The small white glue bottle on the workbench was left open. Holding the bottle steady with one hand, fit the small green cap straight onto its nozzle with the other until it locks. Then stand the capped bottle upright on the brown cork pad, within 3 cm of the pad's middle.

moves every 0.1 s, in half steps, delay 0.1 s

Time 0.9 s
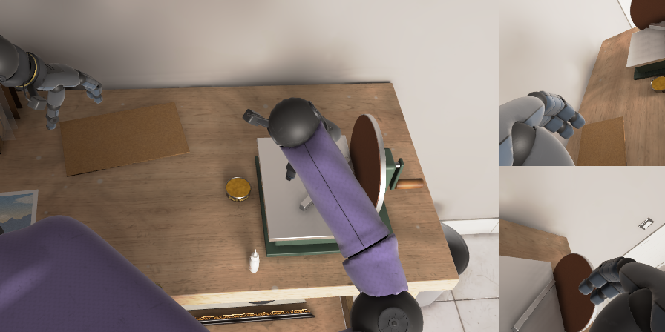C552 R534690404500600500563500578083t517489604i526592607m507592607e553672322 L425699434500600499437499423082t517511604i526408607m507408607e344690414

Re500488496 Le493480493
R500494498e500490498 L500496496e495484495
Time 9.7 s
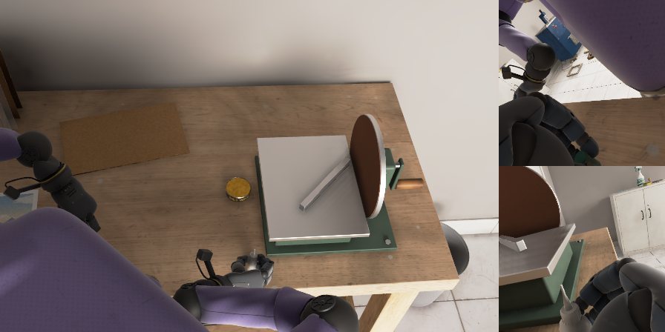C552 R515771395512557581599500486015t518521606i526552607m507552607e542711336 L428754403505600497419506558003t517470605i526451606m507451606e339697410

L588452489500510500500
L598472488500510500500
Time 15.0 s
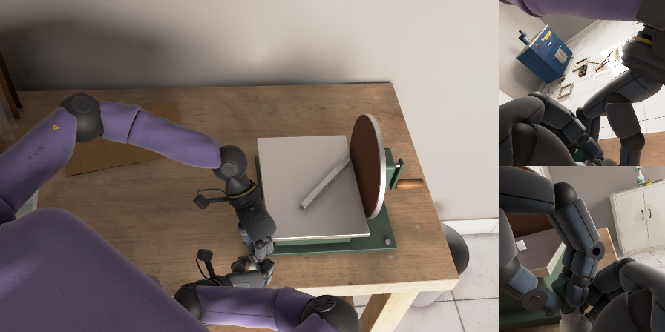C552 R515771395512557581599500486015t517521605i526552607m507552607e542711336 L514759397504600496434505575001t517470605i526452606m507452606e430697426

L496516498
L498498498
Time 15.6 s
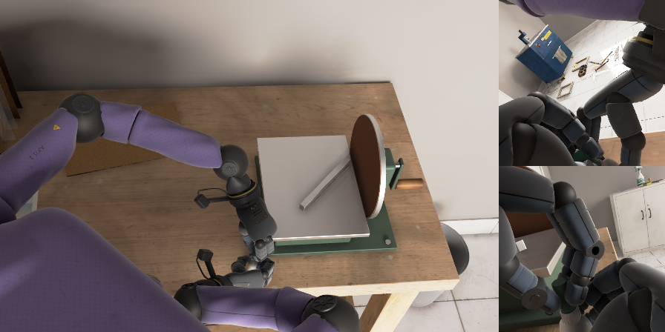C552 R515771395512558581599500486015t517521605i526552607m507552607e542711336 L514759397503600496434505575002t517470605i526452606m507452606e431697426

hold
L496494498
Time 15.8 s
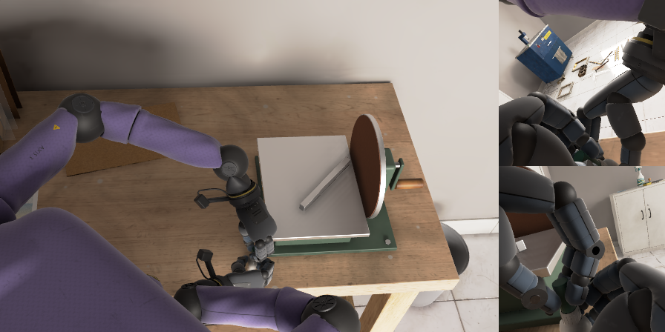C552 R515771395512558581599500486015t517521605i526552607m507552607e542711336 L514759397503600496434505575002t517470605i526452606m507452606e431697426

Rt498514497m500496499 L496490498
L498490498t501484494i500511495m500506498
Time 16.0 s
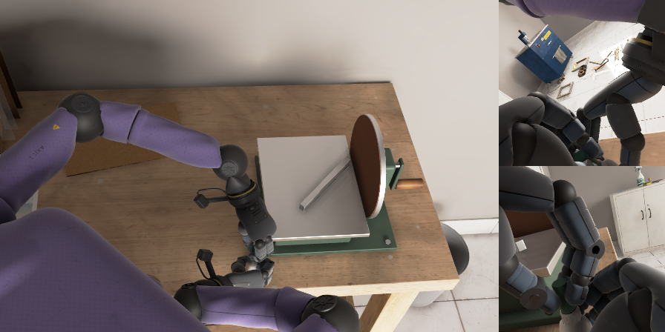C552 R515771395512557581599500486015t517521605i526552607m507552607e542711336 L514758397503600496435505575002t517469605i526452606m507452606e430697427

R500498498 Lt501486495i500510496m500505498
Lt501484494i500511494m500506497
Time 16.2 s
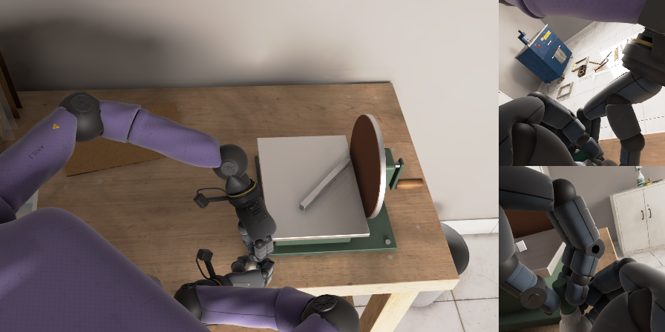C552 R515771395512557581599500486015t517521606i526552607m507552607e542711336 L514758397503600496435505575002t517469605i526452607m507452607e430697427

Lt501482493i500513493m500507496
Rt499511497i500493497m500497499 Lt501481493
Rt499504499i500497499m500499500
Rt500499500i500501500m500501500
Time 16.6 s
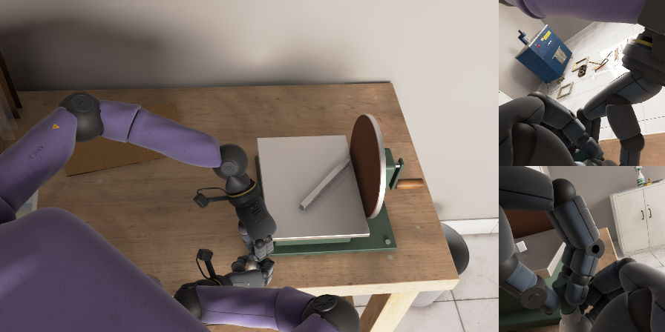C552 R515771395512557581599500486016t517520606i526552607m507552607e542711336 L514758397503600496435505575002t517469606i526452606m507452606e430697427

Rt500497500i500503500m500503500
Rt500495500i500505500m500505500
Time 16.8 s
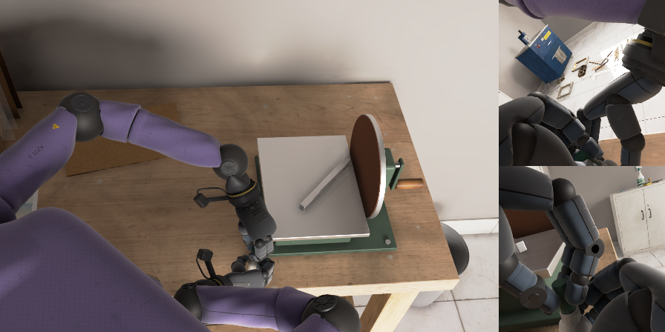C552 R515771395512557581599500486019t518519606i526553607m507553607e542711336 L514758397503600496434505575002t517469606i526452606m507452606e430697427

Rt499489499i500513499m500514499 Lt501484494i500511495m500506498
Rt499494500 Lt501487495i500509496m500505498
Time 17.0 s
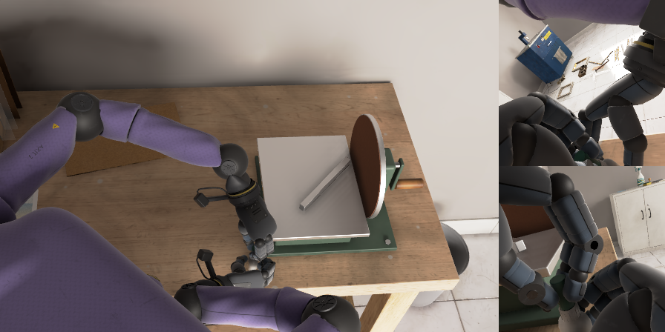C552 R515771395512558581599500486028t517515606i526558607m507558607e542711336 L514758397503600496434505575002t517470606i526452606m507452606e430697427

Rt500499500i500508500m500508500
Rt500502500
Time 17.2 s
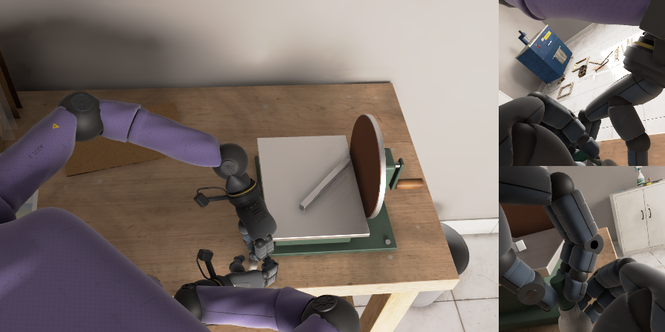C552 R515771395512558581599500486038t517512606i526566606m507566606e542711336 L514758397503600496434505575002t517470606i526452606m507452606e430697427

hold
Rt500501500 L498494498
R499494492 L498478500500496500500
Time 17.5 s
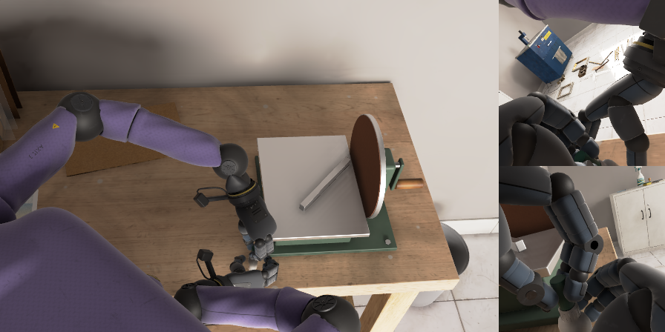C552 R515771395512557581599500486037t517514605i526566607m507566607e542711336 L514758397503600496434505575002t517470606i526452606m507452606e430697427

R498488486 L498456504500490500500
R497482477 L486436516500482500500
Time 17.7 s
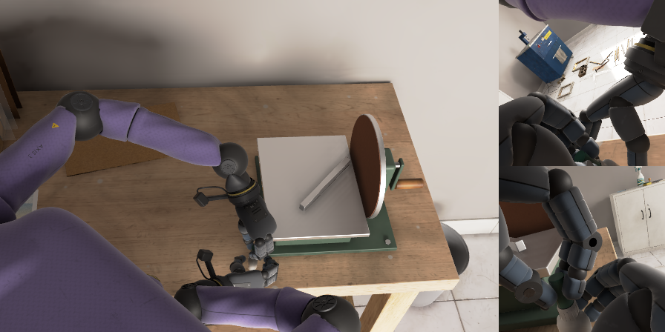C552 R515771394512557581599500486037t517514605i526566607m507566607e542710335 L514755398503600496433505574002t517470605i526452606m507452606e429694427

R495478471 L470430531500476500500e454446517
R496474465 L449448552500474500500e435454520
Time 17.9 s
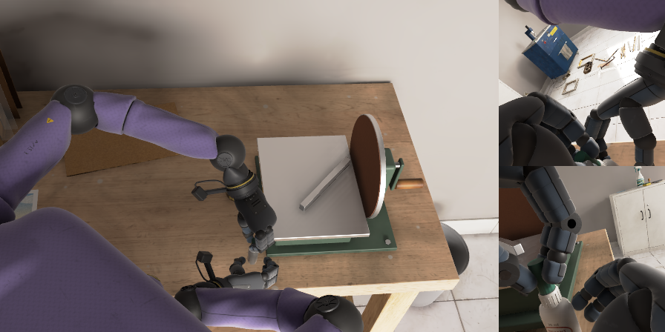C552 R515769391512558581599500486037t517514606i526566607m507566607e543709335 L512748400504600497427505569002t517470605i526452606m507452606e424688429

R499472460 L433472568500474500500t501484495i500510495e419476522
R505470456 L426488576500474500500t500486496i500509496e415492520
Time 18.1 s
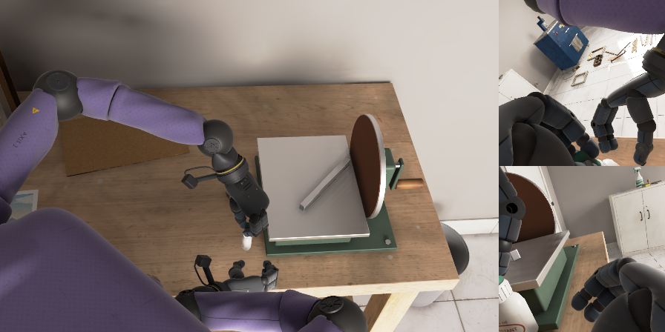C552 R514766387512558581599500486037t517514606i526566607m507566607e545708334 L506743406504600497421505561002t517470605i526452606m507452606e415685432

R514468455 L424492575500476500500e416494514
R517470458 L424492575500476502500
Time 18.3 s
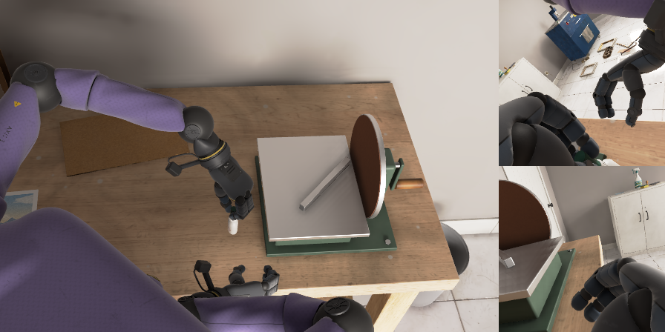C552 R515763383512558581599500486037t517514606i526566607m507566607e548706332 L498742415505600497415505553002t517470606i526452606m507452606e405684433

R519474462 L426490576500476502500t501486495
R516480468 L426494576500476500500
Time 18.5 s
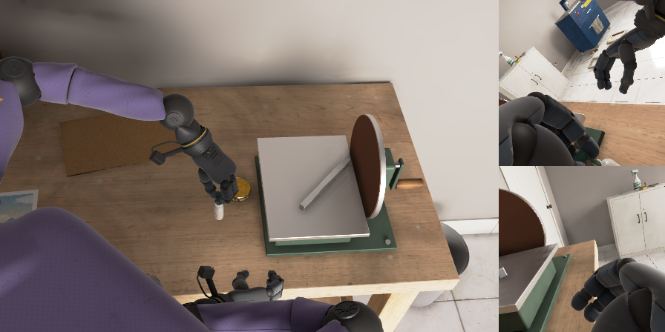C552 R517761380512558581599500486037t517514606i526566607m507566607e549705330 L492742421505600497412505547002t517470606i526452606m507452606e400683434

R513482473e513476490 L426494576500476500500e426504497
R511486479e506472499 L424496575500476502500e432502492
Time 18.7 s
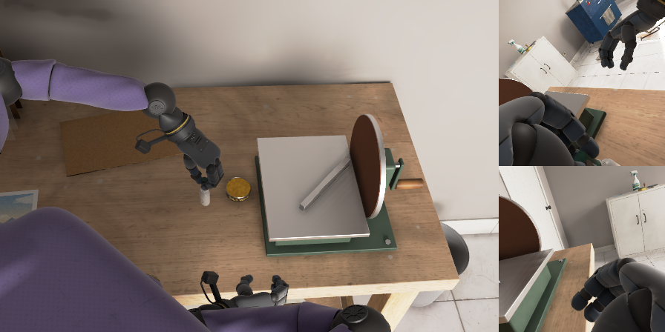C552 R519759376512558581599500486037t517514606i526566607m507566607e552703328 L484741429505600498408505539002t517470606i526452606m507452606e391684434

R506488485e502476502 L426496576502476500500e437504488
L426498576502476500500
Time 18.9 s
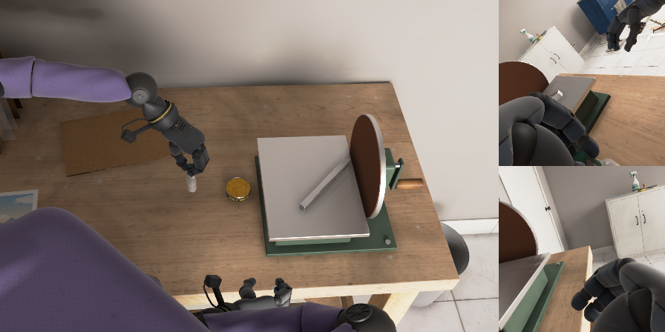C552 R520757374512557581599500486037t517514606i526566607m507566607e552700328 L476741438505600498405505531002t517470606i526452606m507452606e383684433

R500496496 L426498576500476500500
L426500576500476502500
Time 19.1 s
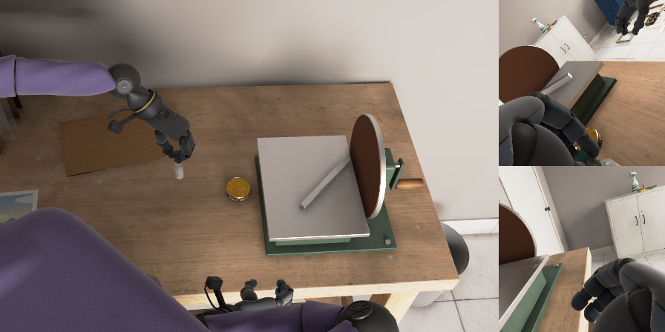C552 R520756373512558581599500486037t517514606i526566607m507566607e552698328 L466741448505600499402505520002t517470606i526452606m507452606e373686431

L429502574502476502500e461506487
L429502574502474500500e467504488
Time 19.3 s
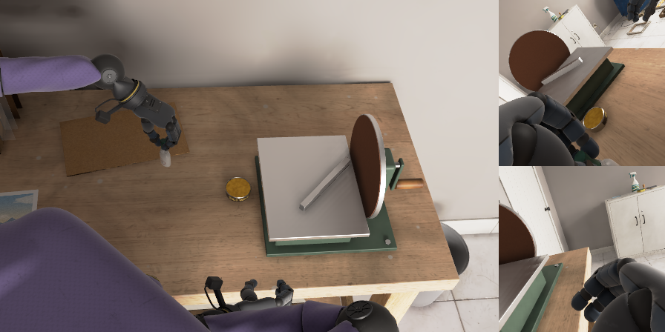C552 R520757373512558581599500486037t517514606i526566607m507566607e553698328 L458742456505600499401505511002t517470606i526452606m507452606e368687429

L428504576500474500500e471508488
L427508574500476500500e481512494
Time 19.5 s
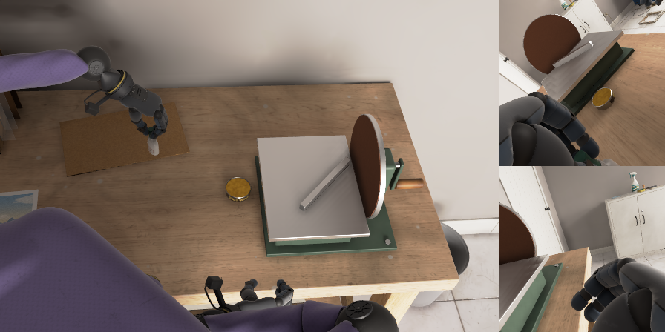C552 R520757373512558581599500486037t517514606i526566607m507566607e552698328 L452742463505600500400505503002t517470606i526452606m507452606e366688428

L429512572500478500500e483512492
L438528565502482500500e496516500
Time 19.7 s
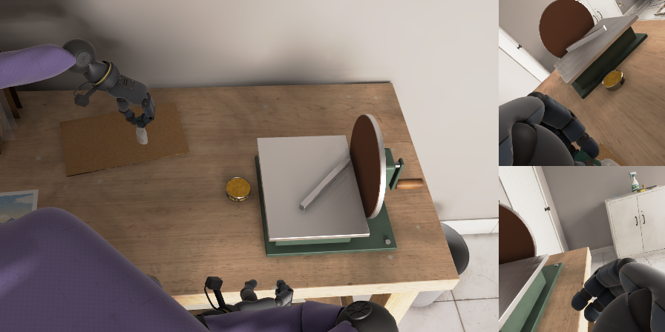C552 R520757373512558581599500486037t517514606i526566607m507566607e552698328 L442744473505600500400505492002t517470606i526452606m507452606e362690427

L449544552502486502500e507518505
L468546532500492502500
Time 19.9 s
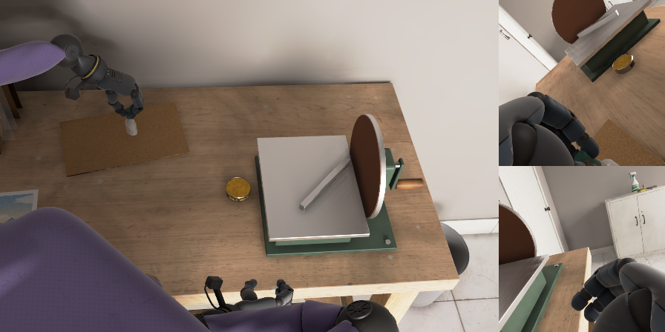C552 R520756373512558581599500486037t517514606i526566607m507566607e553698328 L437746479505600500401505487002t517470606i526452606m507452606e362690426

L484534516
L494520503
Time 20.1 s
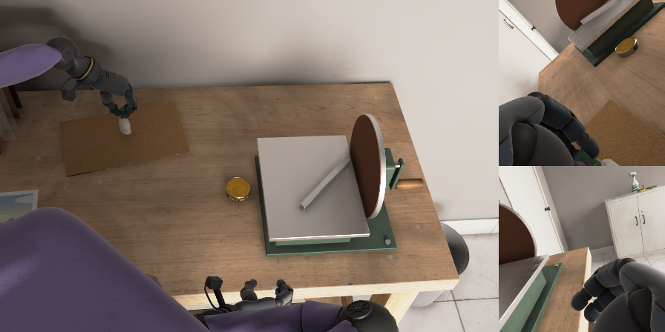C552 R520757373512558581599500486037t517514606i526566607m507566607e552698328 L433753483505600500401504484002t517470606i526452606m507452606e363693427

hold
L500496496
